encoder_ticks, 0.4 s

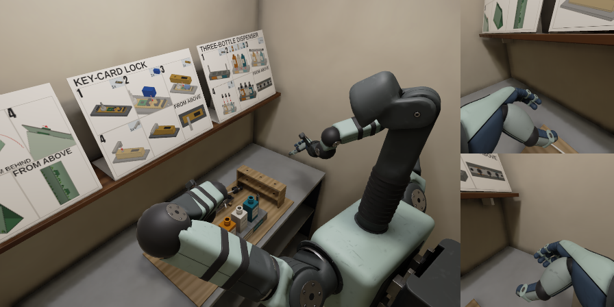R joints 140 48 42 130 70 40 69, 532 -293 229, 71 29 -64, 38 -92 1, 55, tips 13 6 104, 17 73 106, 4 73 106, -10 73 103. L joints 146 44 37 133 76 32 83, 505 325 230, 72 -19 -67, -22 -97 4, 52, tips 12 -7 105, 20 -72 105, 5 -71 105, -9 -34 55. Torso joints 748. Base. Camera -100 490 866, 68 -48 -56, -58 -82 -1
3644,2589,2522,3523,2842,2501,2832,55,13,6,104,17,73,106,4,73,106,-10,73,103,3712,2549,2464,3557,2914,2411,2992,52,12,-7,105,20,-72,105,5,-71,105,-9,-34,55,748,0,0,2048

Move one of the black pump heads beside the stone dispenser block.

3644,2588,2522,3524,2843,2500,2833,54,13,6,105,17,73,106,4,73,106,-10,74,103,3647,2365,2502,3429,2799,2245,2994,52,12,-7,105,20,-71,105,5,-71,105,-9,-34,56,748,0,0,2048
